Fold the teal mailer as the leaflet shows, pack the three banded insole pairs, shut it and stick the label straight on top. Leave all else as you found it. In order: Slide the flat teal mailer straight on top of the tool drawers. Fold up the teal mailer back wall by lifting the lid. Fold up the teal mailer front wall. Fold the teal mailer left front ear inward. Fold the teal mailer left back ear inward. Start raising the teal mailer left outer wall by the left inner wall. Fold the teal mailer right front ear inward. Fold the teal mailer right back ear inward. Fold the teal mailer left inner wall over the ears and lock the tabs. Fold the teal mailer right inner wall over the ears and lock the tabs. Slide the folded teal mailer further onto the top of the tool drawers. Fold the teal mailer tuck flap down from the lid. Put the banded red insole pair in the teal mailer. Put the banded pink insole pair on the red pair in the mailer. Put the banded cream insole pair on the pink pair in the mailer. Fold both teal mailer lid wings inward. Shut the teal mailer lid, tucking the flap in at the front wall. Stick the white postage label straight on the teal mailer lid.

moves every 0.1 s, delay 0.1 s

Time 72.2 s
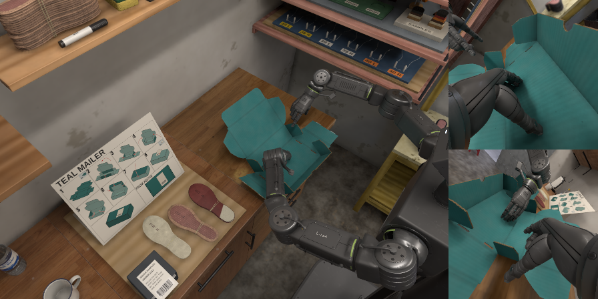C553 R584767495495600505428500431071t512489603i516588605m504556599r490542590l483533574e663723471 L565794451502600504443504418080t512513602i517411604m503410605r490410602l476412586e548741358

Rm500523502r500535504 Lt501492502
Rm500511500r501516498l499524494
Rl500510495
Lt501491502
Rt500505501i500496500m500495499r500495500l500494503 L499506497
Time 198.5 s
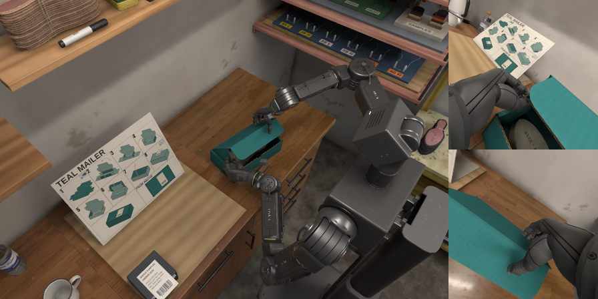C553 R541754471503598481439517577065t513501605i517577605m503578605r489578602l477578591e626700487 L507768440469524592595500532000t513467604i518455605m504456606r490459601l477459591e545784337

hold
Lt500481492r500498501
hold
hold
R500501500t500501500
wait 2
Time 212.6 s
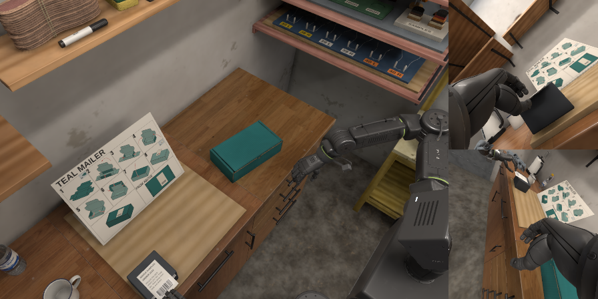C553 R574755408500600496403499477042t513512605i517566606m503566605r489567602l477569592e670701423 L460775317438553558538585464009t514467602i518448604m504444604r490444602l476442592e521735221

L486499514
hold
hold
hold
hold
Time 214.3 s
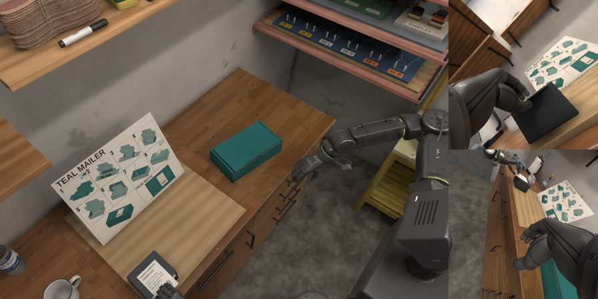C553 R574755408500600496403499477042t513512605i517566606m503566605r489567602l477569592e670701423 L455775321438553558538585464007t513471605i518451606m504452606r490450602l477450592e521742225

Lt500495500i500506500m500506500r500505500l500505500
Lt500498499i500503499m500502499r500507500l500506499
Lt501493497i500504498m500503498r500506500
Lt502488495i499507497m500504497
Lt502487495i499507497r500503498
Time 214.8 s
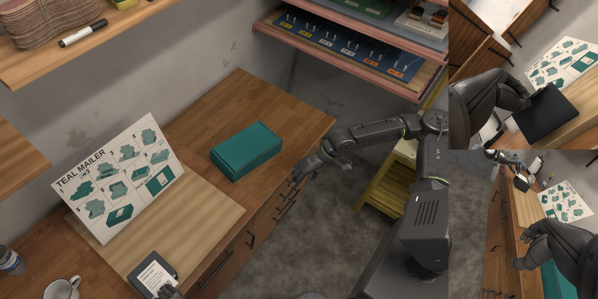C553 R574755408500600496403499477042t513512605i517566606m503566605r489567602l477569592e670701423 L455774321438553558538585464000t513468604i518455606m503455606r489457603l476458591e521742225

Li499508497m500505498r501504498
L500501500
hold
Lt501489496m501505497
L500501500
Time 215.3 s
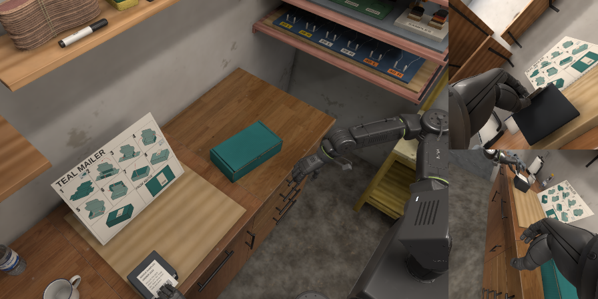C553 R574755408500600496403499477042t513512605i517566606m503566605r489567602l477569592e670701423 L455774322438552558538585464000t513466604i517456605m503455605r490457603l477459591e521742225

hold
hold
L500500500
L500497500
L501492499
L502486498i500506497m500503499
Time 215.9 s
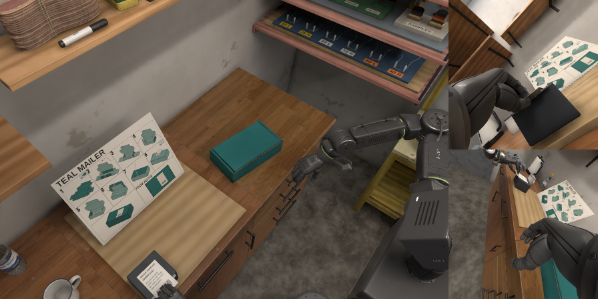C553 R574755408500600496403499477042t513512605i517566606m503566605r489567602l477569592e670701423 L455773322438553558538585464000t513466604i517456605m504456605r490458603l477459591e521742225

L505477496
L508469493
L511465492
L511465491
L508476494
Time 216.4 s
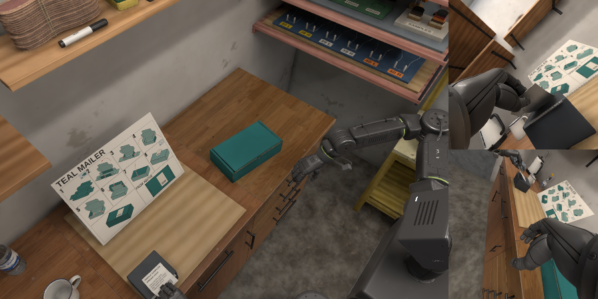C553 R574755408500600496403499477042t513512605i517566606m503566605r489567602l477569592e670701423 L457763319438553558538585464000t513465603i518456605m504456605r490461602l477459591e519732222

L504487497
hold
hold
hold
B502498500
B507491500
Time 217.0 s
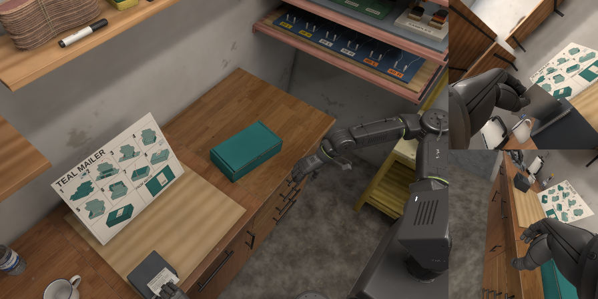C553 R574755408500600496403499477042t513512605i517566606m503566605r489567602l477569592e670701423 L459758318438553558538585464000t513465603i518456605m504456605r490461601l477459591e518724220

B514480500
Lt501492497i499507498m500504498 B521469500
B528460500
B533453500
B537448500
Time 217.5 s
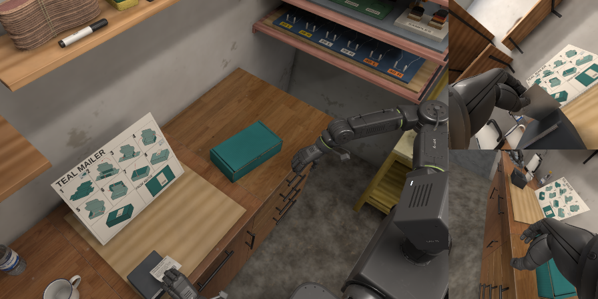C553 R576754421500600497403499477042t513512605i517566606m503566605r489567602l477569592e672701437 L460758332438553558538585464000t513465603i518456605m503456605r490461601l477459591e520725234

B538446500
B539445500
B537447500
B535451500
B530458500
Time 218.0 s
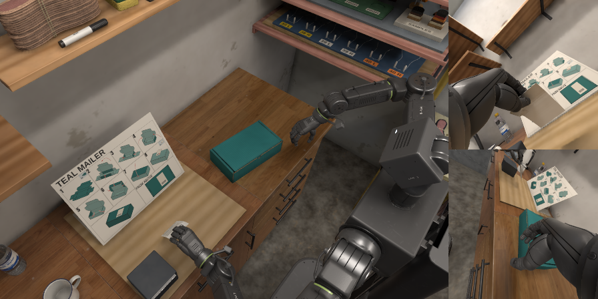C553 R579755456500600496403499477042t513512605i517566606m503566605r489567602l477569592e675701471 L464758366438553558538585464000t513465603i518456605m503456605r490461601l477459591e523724268

B524466500
B517475500
B510486500
hold
hold
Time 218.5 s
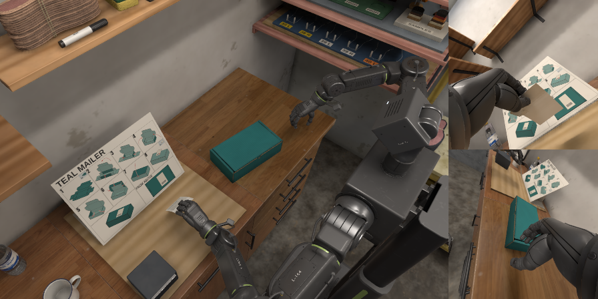C553 R582755476500600496403499477042t513512605i517566606m503566605r489567602l477569592e677701490 L466758387438553558538585463000t513465603i518456605m503456605r490461601l477459591e525724287

hold
hold
L501499502
hold
hold
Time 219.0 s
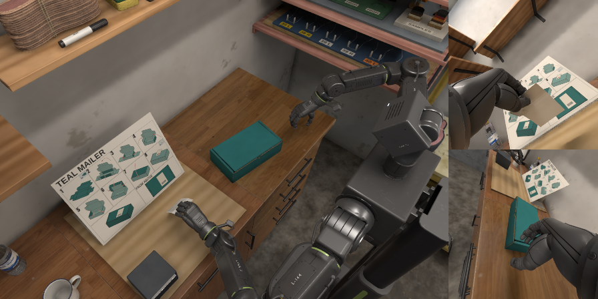C553 R581755475500600496403499477042t513512605i517566606m503566605r489567602l477569592e677701490 L466758385438553558538585464000t513465603i518456605m503456605r490461601l477459591e525724287

hold
hold
hold
hold
R489503505500498500500 L512499512501501501500
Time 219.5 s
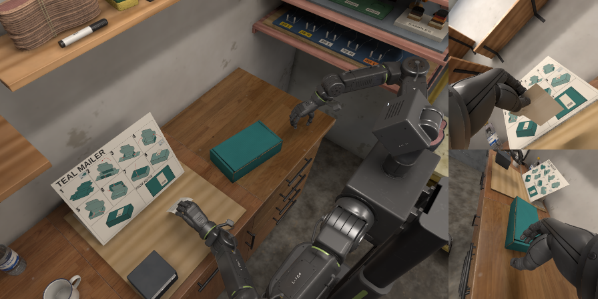C553 R582755475500600496403499477042t513512605i517566606m503566605r489567602l477569592e677701490 L466758385438553558538585464000t513465603i518456605m503456605r490461601l477459591e525724287

R476506510500495500500 L523500525502501502500
R460510516500492500500 L536500539504502504500
R450513520500490500500 L543501548505503504500
R444514523500490501500 L548500553505504505500e508559528
R443515523500489501500 L550500554505504505500e508557535
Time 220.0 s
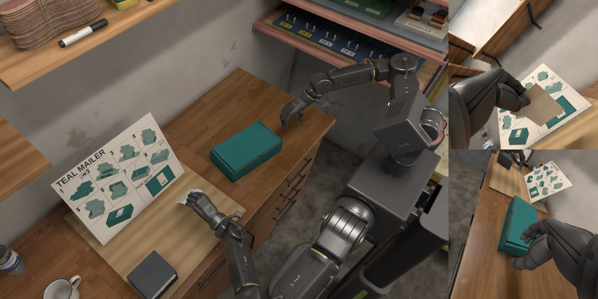C553 R570758480501600496405500469042t513512605i517566606m503566605r489567602l477569592e664699494 L476758396437549561535587466000t513465603i518456605m503456605r490461601l477459591e527738291

R443514523501489501500 L551500555505504505500e509554540
R445514522501489501500 L551499555506504505500e512552545
R451512519501491501500 L550500555506504505500t500492497i499507496m500503498e514549549
R461510515501493501500 L550500555506504505500e517544551
R476505509 L550500555505504505500e518539553
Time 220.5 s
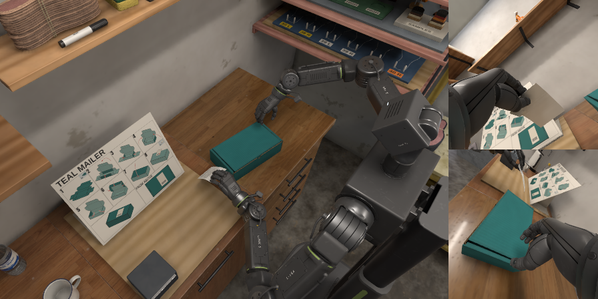C553 R546764491502600496411500454042t513512605i517566606m503566605r489567602l477569592e637704495 L497758420437539567527592472000t513465603i517457605m503456605r490461601l477459591e532761308

L551500555505504505500e520534555
L551501554505504505500e521529556
R501499500500500501500 L551500554506504505500e522524556
L550501554505504505500e522519556
L548501553505504505500e521514555
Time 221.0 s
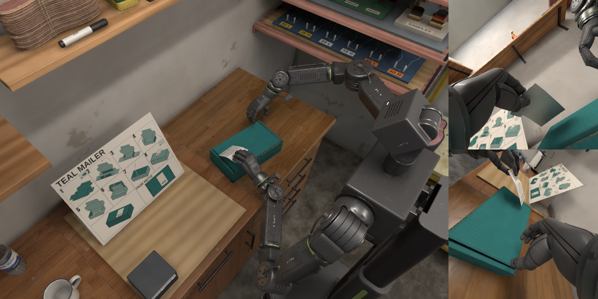C553 R540765493501600497413500451042t513512605i517566606m503566605r489567602l477569592e630707494 L519758443438529573519596478000t512465603i517456604m503456605r490461601l477459591e542776331

L543501547504504504500
L535501538504504503500
R501499498 L523500523
hold
hold
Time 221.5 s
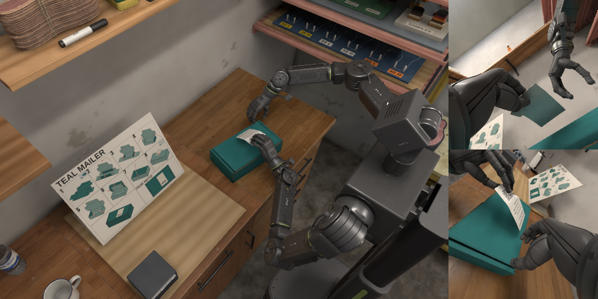C553 R540766494501600496413499451042t513512605i517566606m503566605r489567602l477569592e630707494 L536759463440521578513598483000t512465603i517456604m503456605r490461601l477459591e550780350

hold
hold
hold
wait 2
R500499498 L499500498
hold
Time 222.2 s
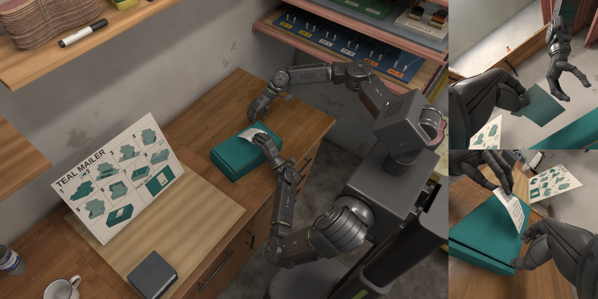C553 R540766493501600496413499451042t513512605i517566606m503566605r489567602l477569592e630707494 L537759463441521578513598483000t512465603i517456604m503456605r490461601l477459591e550780351

hold
L500499499
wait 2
L497509503499499502500
L495518507497499503500
L495522506495499501500
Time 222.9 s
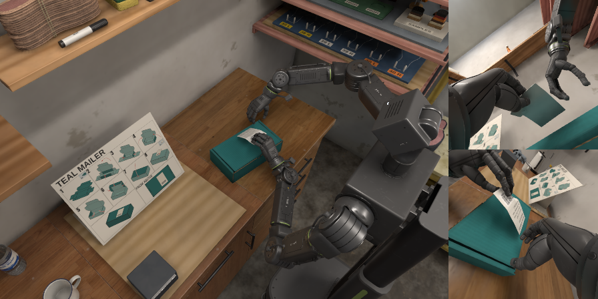C553 R540765493501600496413499451042t513512605i517566606m503566605r489567602l477569592e630707494 L536760464440521577512598483000t512465603i517456604m503456605r490461601l477459591e550780351

L498519502492499496500
L501515498488499491500
L503512496485500488500
L503510495484500487500
L503509495485500488500
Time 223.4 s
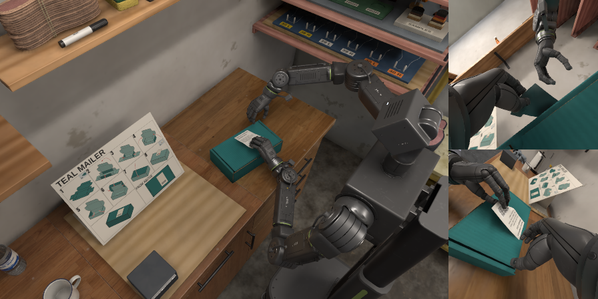C553 R540765493501600496413499451042t513512605i517566606m503566605r489567602l477569592e630707494 L535769465442538572520593468000t512465603i517456604m503456605r490461601l477459591e553781351

L503506496489500491500
hold
hold
hold
hold
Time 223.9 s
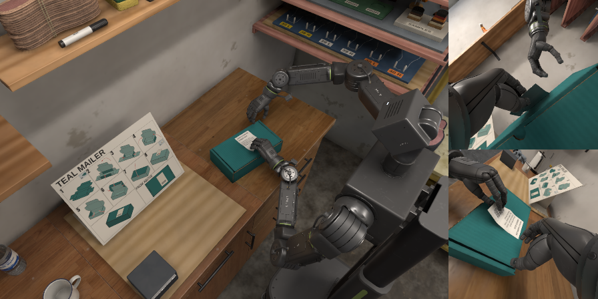C553 R540766493501600496413499451042t513512605i517566606m503566605r489567602l477569592e630707494 L536771464446552567529586457000t512465603i517456604m503456605r490461602l477459591e555782350

hold
hold
L501499499
hold
hold
R489502490
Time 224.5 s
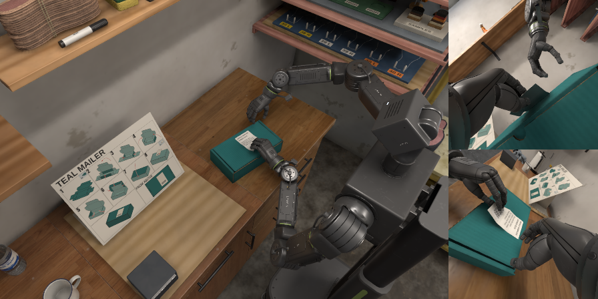C553 R540766493501600496413499451042t513512605i517566606m503566605r489567602l477569592e630707494 L536771464446552567529586457000t512465603i517456604m503456605r490461602l477459591e555782350

R478506480
R465510470e464503487
R460512466 Le497498501
R465517470
R475521477 Lt500493498i500507498m501503499r500501499
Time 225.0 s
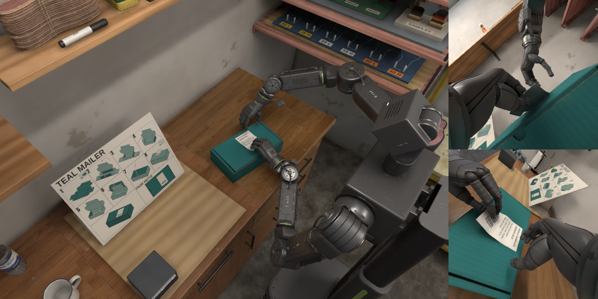C553 R530769486501600496413499451042t513512605i517566606m503566605r489567602l477569592e620708490 L536771464446552567529586457000t512465603i517456604m503456605r490461602l477459591e555782350

R487523487 Lr499500500
R495518494
R499511498 Lt500491497l500501500
hold
Ri501501500
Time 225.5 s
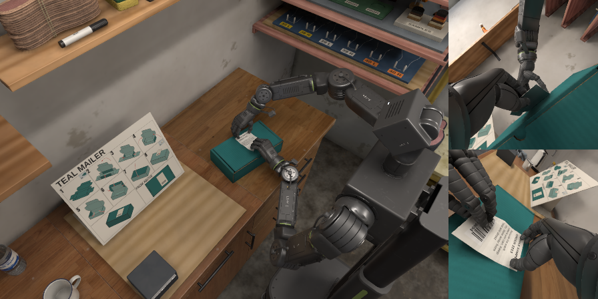C553 R523775480501600497413499452044t513510604i517566606m503566605r489567602l477569592e612711487 L536771463446551567529586457000t512466604i517457605m504456605r489460602l477459591e554782350

Rt499503500
Rm500501500
Rt499504500 Lt500493498i500506498
L500499499t500498499i500502499m500501499
Lt500501500i500499500m500499500r500499500l500499500
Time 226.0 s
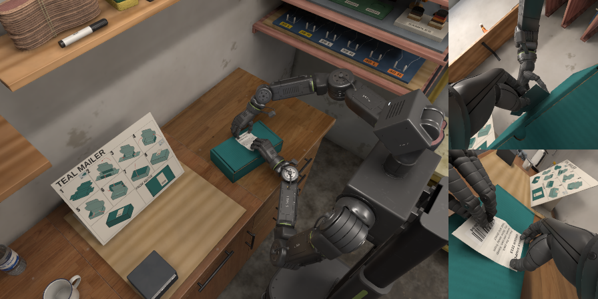C553 R523775480501600497412500452044t513510604i518566605m503566605r489567602l477569592e612712487 L536771463446551567529586457000t512466604i517456605m504456605r489460602l476460591e554782350

Rt499505501 Lt500501500m500498500r500498500l500498500
Lt500502500i500498500m500498500r500497500l500497500
Ri500501500 Lt500502500i500497500m500497500r500497500l500497500
Rt499505500 Lt500506500i500493500m500494500r500493500l500493500
Rt499506499 Lt500509500i500492500m500493500r500492500l500491500
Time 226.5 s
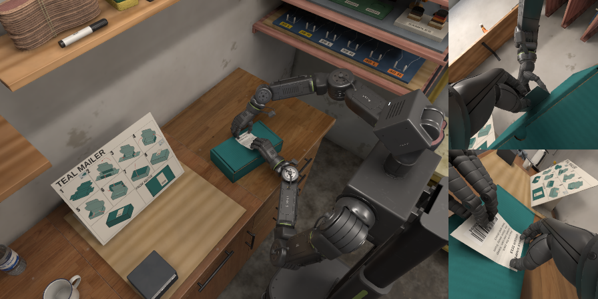C553 R523775480502600497413500452044t513510605i518567605m503567605r489567602l477569592e612712487 L536771463446551567529586457003t512469604i517453605m504453605r489457601l476456591e554782350

Lt500509500r500492500l500490500
Lt500507499r500493501l500493500
Rt499507500
R501508500 L500499499t500502500
L501498499
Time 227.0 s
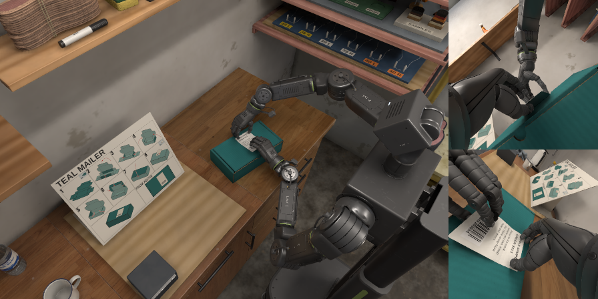C553 R523775480501600497413500451044t513510604i518567605m503567605r489567602l477569592e612712487 L536771464446551567529586457020t513479604i517446605m504447605r489446602l476445591e554782350

Rt498507500m500499501 Lt500499500i501500500
Rt498508500 L500498499t500498500
hold
L501498498t500498500
Rt498508499i500499500 L503499495t500497500
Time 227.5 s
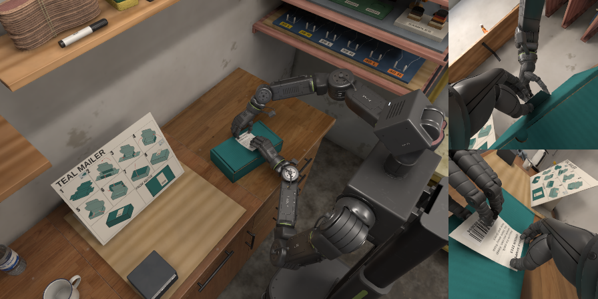C553 R523775480501600497413500451044t513511605i518567605m503567605r489567602l477569592e612712487 L536770463446551567529586457019t513478604i518446605m504447605r489446602l476445591e554782350

Rt498508499 L507499491
L511498485
Rt498509499 L514497479
L513495471
L508492463
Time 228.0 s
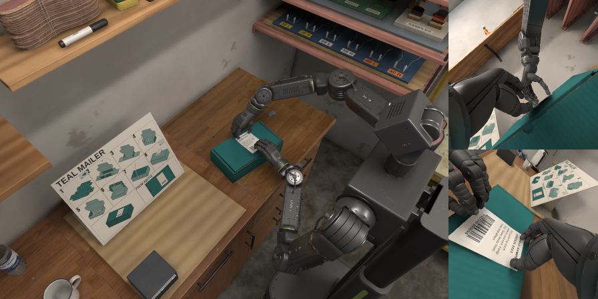C553 R523775480501600497413499452044t513511604i518566605m503567605r489567602l477569592e612712487 L541769457446551567529586457016t513475604i518446605m504447605r489446602l476445591e556783346

Rt498509499m500498500 L495489455e489496458
L483485450e481490452
Rt498509499 L477484451e477486452
L478485458
Rt497510499 L486491473
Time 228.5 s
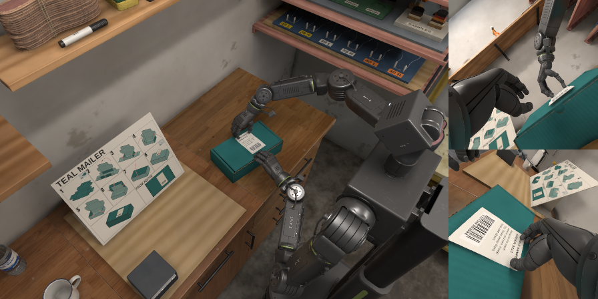C553 R523775480501600497413500452043t513511604i518566605m503567605r489567602l477569592e612712487 L537764438447552567529586457016t513475604i518446605m504447605r489446602l476445591e551780329

Ri500501500 L493495487
Rt498508500
Rt499506500i500502500 L499500500500500500500
hold
Rt500504500
Rt500503500 L500500500
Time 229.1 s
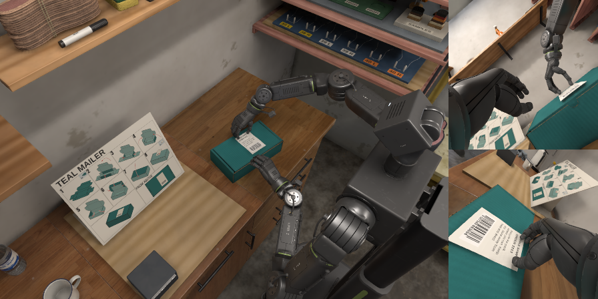C553 R523775480501600497413500451039t511516604i518567605m503567605r489567602l477569592e612712487 L534762433447552567529586457016t513475604i518446605m504447605r489446602l476445591e548778322

Rt500502500i500499500
Rt500502501 L500501501
Rt500501501
L499501501
Rt501500500
Rt501499500
hold
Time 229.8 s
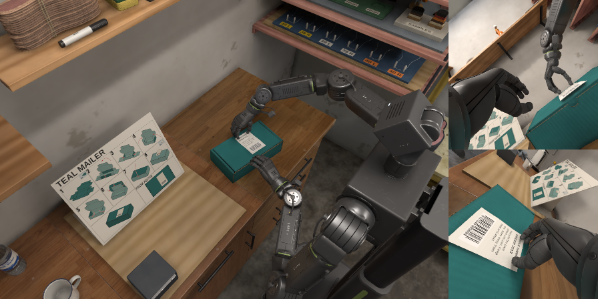C553 R523775480502600497413500451039t512515604i518566605m504566605r489567602l477569592e612712487 L534762433447551567529586457016t513475604i518446605m504447605r489446602l476445591e548778322

Rt501498501m499500501
R503504499i500501500m499501501
R504497498t502498501
R510493490t502497501
R521492476
R525496470t500498500
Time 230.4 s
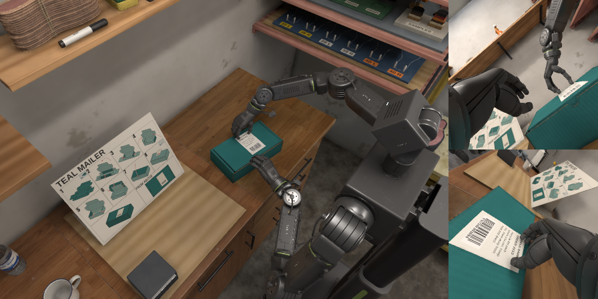C553 R524774479501600497413500451042t513513605i518567605m503566606r489567602l477569592e613711487 L533763434447552567529585457016t513475604i518446605m504447605r489446602l476445591e548778322

R521505475t500500499m501501499
R511511487
R504512495e497504499
R501506498
R502499498
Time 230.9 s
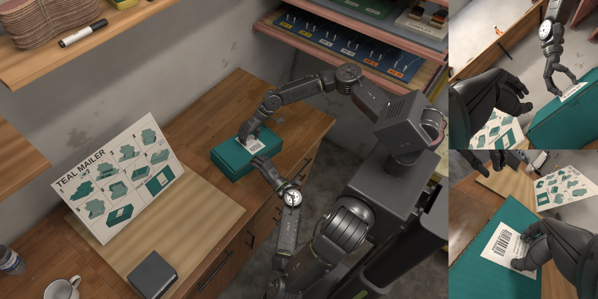C553 R530775471501600497413499451043t512511604i518567605m504567605r489567602l477569592e619708490 L534762434447551567529586457016t513475604i518446605m504447605r489446602l476445591e548778322

R508494491
R519493477t502501501m500500501
R524496471
R520505476
R511511487e500500500
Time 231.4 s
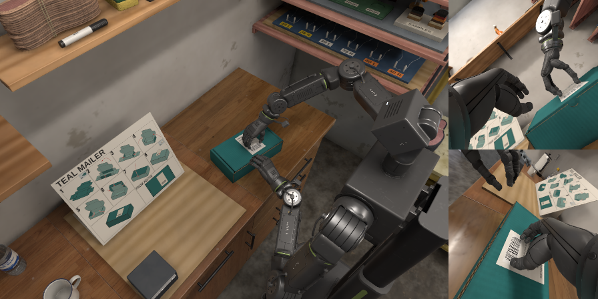C553 R535774464501600497413499451043t513512605i518567605m504567606r489567602l477569592e622703491 L534762434447552567529586457016t513475604i518446605m504447605r489446602l476445591e548778322

R503513495e497503499
R501512499
Rt502500500
R502512500t502501500
hold
